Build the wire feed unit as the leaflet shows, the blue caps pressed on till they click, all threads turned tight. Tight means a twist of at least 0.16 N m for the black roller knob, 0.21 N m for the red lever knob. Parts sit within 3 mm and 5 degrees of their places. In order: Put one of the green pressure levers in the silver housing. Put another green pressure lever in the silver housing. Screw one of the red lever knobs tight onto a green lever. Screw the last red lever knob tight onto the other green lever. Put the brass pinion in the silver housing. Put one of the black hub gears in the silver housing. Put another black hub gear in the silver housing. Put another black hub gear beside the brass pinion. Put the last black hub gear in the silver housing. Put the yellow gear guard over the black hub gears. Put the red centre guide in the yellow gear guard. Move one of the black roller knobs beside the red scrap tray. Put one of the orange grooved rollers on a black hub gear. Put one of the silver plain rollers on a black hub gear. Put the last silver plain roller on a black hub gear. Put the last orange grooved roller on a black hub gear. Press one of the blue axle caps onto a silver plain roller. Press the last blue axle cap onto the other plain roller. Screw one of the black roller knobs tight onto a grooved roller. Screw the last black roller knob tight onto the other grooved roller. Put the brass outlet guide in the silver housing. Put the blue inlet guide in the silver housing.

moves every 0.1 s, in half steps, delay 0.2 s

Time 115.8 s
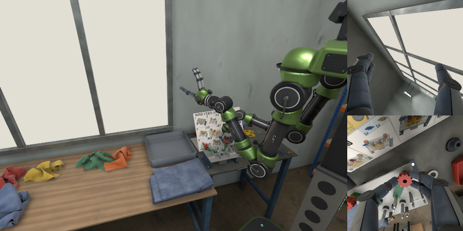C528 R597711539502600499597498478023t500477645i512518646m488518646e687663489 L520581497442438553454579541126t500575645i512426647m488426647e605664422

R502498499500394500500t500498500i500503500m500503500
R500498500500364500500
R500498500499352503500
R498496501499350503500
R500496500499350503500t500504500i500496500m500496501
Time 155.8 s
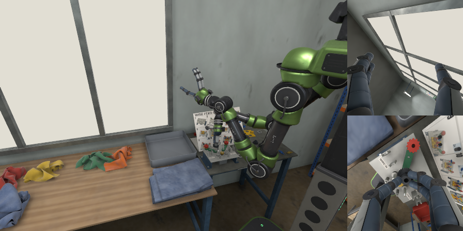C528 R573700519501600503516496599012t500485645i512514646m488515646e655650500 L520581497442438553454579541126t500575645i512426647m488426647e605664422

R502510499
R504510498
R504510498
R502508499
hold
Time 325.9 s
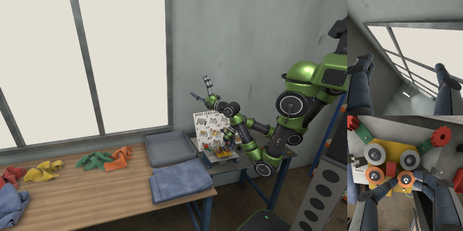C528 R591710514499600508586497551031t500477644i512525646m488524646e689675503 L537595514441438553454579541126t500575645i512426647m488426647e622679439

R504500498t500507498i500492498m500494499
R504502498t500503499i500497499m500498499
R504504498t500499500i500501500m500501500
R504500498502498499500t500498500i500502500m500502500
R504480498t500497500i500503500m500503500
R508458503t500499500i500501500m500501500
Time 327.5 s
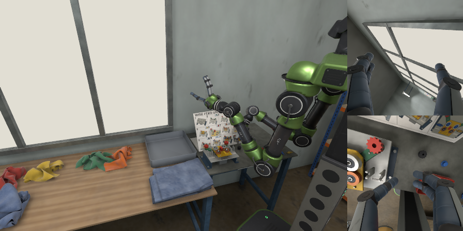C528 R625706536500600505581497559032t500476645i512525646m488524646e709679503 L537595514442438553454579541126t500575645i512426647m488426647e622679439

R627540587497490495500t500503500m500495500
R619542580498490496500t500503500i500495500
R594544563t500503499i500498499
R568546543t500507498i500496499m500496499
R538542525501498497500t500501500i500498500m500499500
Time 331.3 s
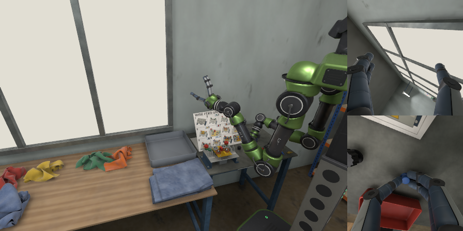C528 R654734555503600502575497566010t500486645i512512647m488513646e718679497 L537595514441438553454579541126t500575645i512426647m488426647e622679439

R494426497500498500500
R478394489500494500500
R446384474502486499500
R409398455502476499500
R377424438501468497500
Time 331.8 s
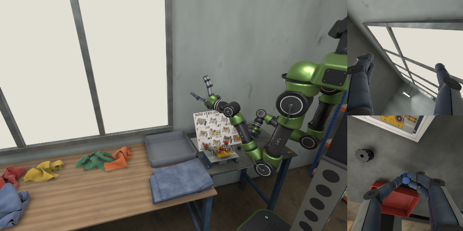C528 R651720554502600503574496568010t500486645i512513647m488513647e717679499 L537595514441438553454579541126t500575645i512426647m488426647e622679439

R357444430501464497500
R350456425501462497500
R347460424502462499500
R346462422502462499500
R346462422503462501500
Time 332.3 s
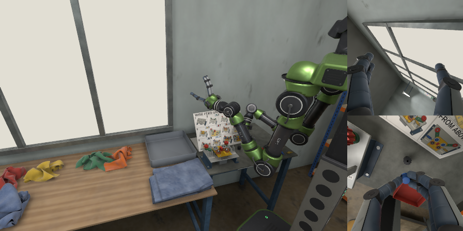C528 R624708542504600505556494583010t500486645i512513647m488513647e701677509 L536595514441438553454579541126t500575645i512426647m488426647e622679439

R346462422503462501500
R346462425503460501500
R348462426503462501500
R354466428503462501500t500508497i500490496m500491496
R374480437503468501500
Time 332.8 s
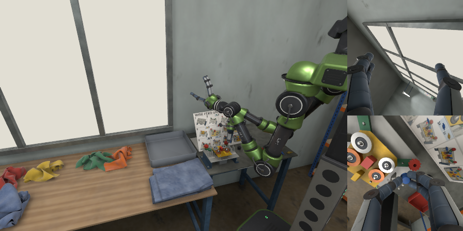C528 R592701528503600508532491594010t500486645i512513647m488513647e675667513 L536595514441438553454579541126t500575645i512426647m488426647e622679439

R404504451503474501500
R440522468
R471532484
R490526494
R499516498499498503500
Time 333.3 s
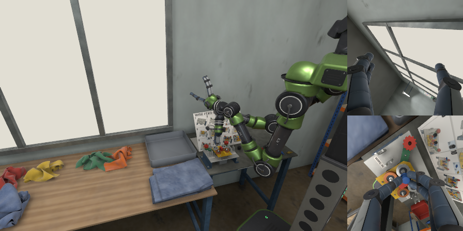C528 R573701519503599510516489598010t500486645i512512647m488513647e658657511 L536595514441438553454579541126t500575645i512426647m488426647e622679439

hold
hold
hold
hold
hold
hold
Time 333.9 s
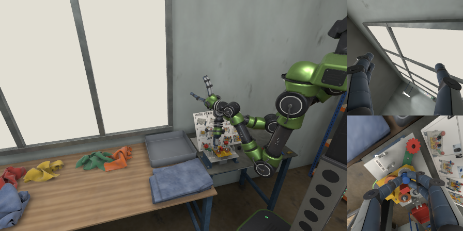C528 R573703519501599510515490598010t500486645i512512647m488513647e658657511 L536595514441438553454579541126t500575645i512426647m488426647e622679439

hold
hold
R505498502
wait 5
R504500500502500499500
R504502500
hold
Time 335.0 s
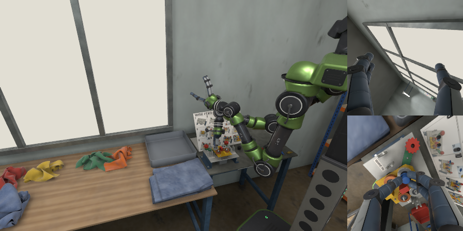C528 R573703519501599510515490598010t500486645i512512647m488513647e659657511 L536595514441438553454579541126t500575645i512426647m488426647e622679439

R504504498
R504508498
R504510498
R503512501
R503512501
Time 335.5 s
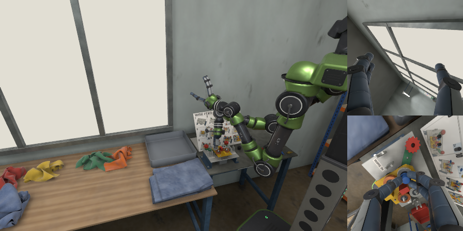C528 R573705519502599511515489598010t500486645i512512647m488513647e659657511 L536595514441438553454579541126t500575645i512426647m488426647e622679439

R503512501
R503512501
R503512501
R504512500
Rt500507498m500490496
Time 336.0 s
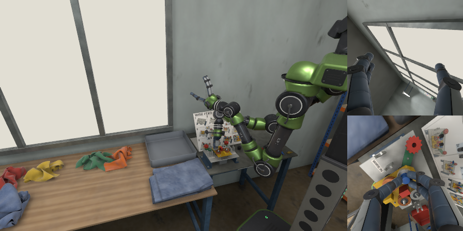C528 R573707519502599511515489598009t500487644i512512647m488513647e659657511 L537595514441438553454579541126t500575645i512426647m488426647e622679439

Rt500509497i500491497m500492497
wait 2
R504512500
hold
R504514500
R504516500
hold
R503516501
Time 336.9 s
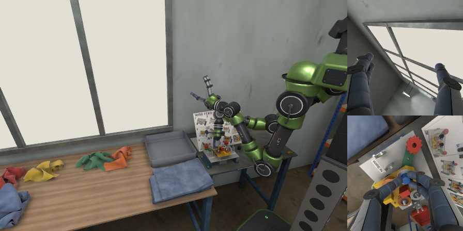C528 R573707519501599511515489598009t500487644i512513647m488514646e659657511 L537595514441438553454579541126t500575645i512426647m488426647e622679439

hold
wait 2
R503512501
R504508500
R504504500
R504500500
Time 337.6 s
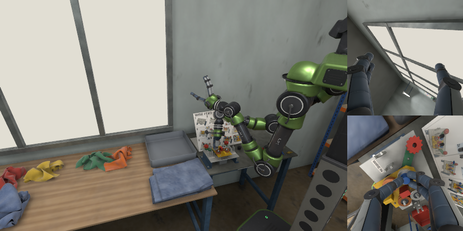C528 R573707519502599511515489598007t500489643i512512647m488514646e659657511 L537595514441438553454579541126t500575645i512426647m488426647e622679439

R504496500
R504494500
hold
R504494500
hold
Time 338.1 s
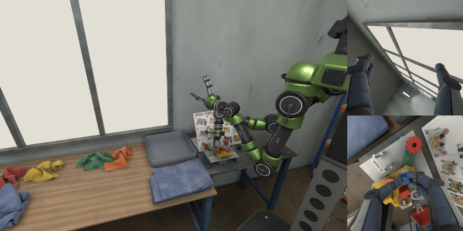C528 R573707519502599510515489598007t500488644i512512647m488513646e659658511 L536595514441438553454579541126t500575645i512426647m488426647e622679439

hold
Rt500506497i500493496m500493497
R503496501500502500500t500501499i500498498m500498499
Rt500495501i500504499m500504500
R503492501500500500500t500493501i500507500m500506500
R507472501t500493501i500507500m500506500
R516450505501496502500
R544438520500492509500t500499500
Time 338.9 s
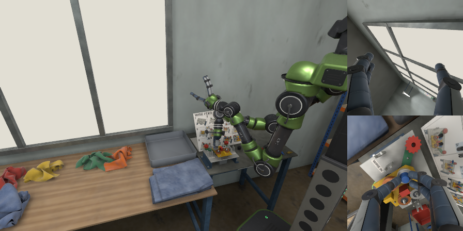C528 R574705520502599511516489598020t500481645i512518647m488518646e659657511 L537595514441438553454579541126t500575645i512426647m488426647e622679439

R578440536502490517500
R611456552507490530500
R636470562513490543500
R654484570525484548500i500499500
R665488574537478548500
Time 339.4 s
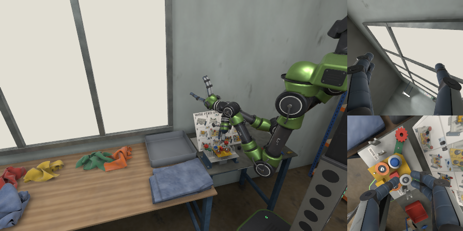C528 R587695526487598513512488599023t500480645i512520646m488519646e674668511 L536595514442438553454579541126t500575645i512426647m488426647e622679439

R670490578552466543500
R669492581563456535500
R665496590577444518500
R656500599587434502500
R643506608590426482500t500504499i500498499m500497499
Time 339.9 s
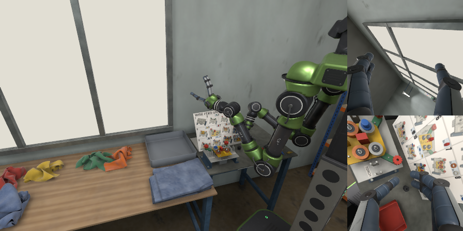C528 R619693542455581537496457590023t500480645i512519646m488519646e712679501 L537595514442438553454579541126t500575645i512426647m488426647e622679439

R629512617587420463500t500499500i500501500m500501500
R614518628578416446500t500500501i500500501m500499500
R601522637568416431500t500499501i500501501m500500501
R589528648550420419500
R578534658536424413500
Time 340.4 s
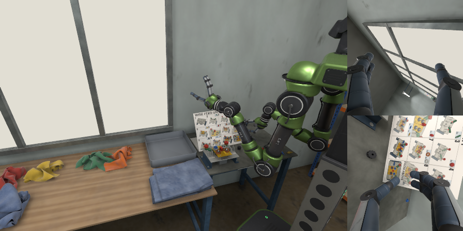C528 R644695565446568551444427539022t500480646i512519647m488519646e724679492 L537595514442438553454579541126t500575645i512426647m488426647e621679439

R565538667515434413500
R554540673498444415500
R544540674482458423500
R536540673469470433500
R533538661462482445500
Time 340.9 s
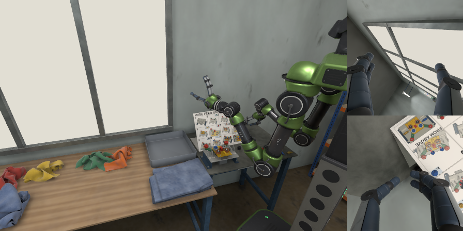C528 R658703597469588537405468497022t500480646i512519647m488518647e708678511 L537595514441438553454579541126t500575645i512426647m488426647e622679439

R529534650461490455500
R529534641469488467500
R529534634480482479500
R525542613489478488500
R521546588497478495500
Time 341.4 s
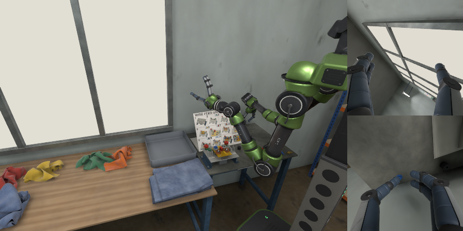C528 R665711626493599512401494491022t500480646i512519647m488518647e693664542 L537595515441439553454579541126t500575645i512426647m488426647e622679439

R513546554
R508538528
R503526510
hold
hold
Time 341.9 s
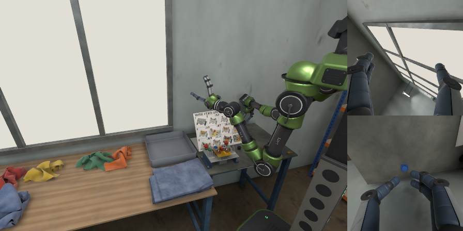C528 R668720638495599509402497481022t500480646i512519647m488518647e691658551 L537595514441438553454579541126t500575645i512426647m488426647e622679439

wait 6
R499498498
hold
hold
R501498497
hold
hold
R501524497500498500500
R499548498
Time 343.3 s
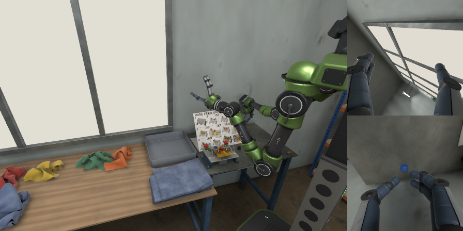C528 R668720638495599510402497481022t500480646i512519647m488518647e691658551 L537595514441438553454579541126t500575645i512426647m488426647e622679439

R499566498
R499566498
R501552497
R501536497t500505500i500495500m500495500
R501518497500500500500t500506500m500494500
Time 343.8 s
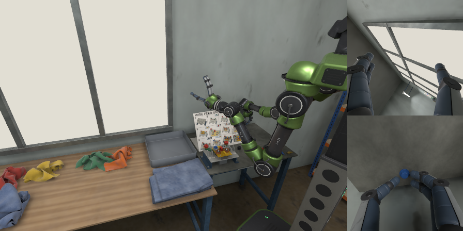C528 R667731638495599510402497480022t500480646i512519647m488518647e690656553 L537595515441438553454579541126t500575645i512426647m488426647e622679439

Rt500506500i500494500m500494500
Rt500506500i500494500m500494500
Rt500502499i500498499m500498499
Rt500506497i500496498m500495498
Rt500510495i500493496m500492496
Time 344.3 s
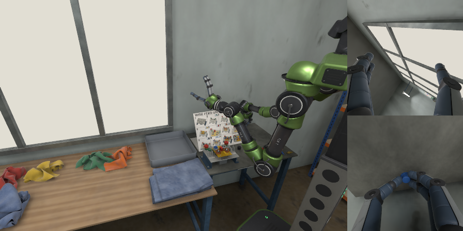C528 R667733638495599510402497480011t500486646i512514647m488513648e690655554 L537595514441438553454579541126t500575645i512426647m488426647e622679439

Rt500511495i500492496
Ri500491497m500491496
hold
hold
R501498497
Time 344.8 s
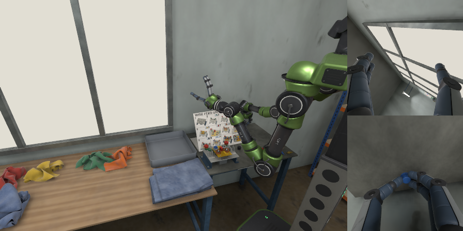C528 R667734638495599510402497480009t500487645i512514647m488513647e690655554 L537595514441438553454579541126t500575645i512426647m488426647e622679439

R501490497
R503470496
R502442495t500507498i500492497m500491497
R500406478500506500500
R494380454501514502500
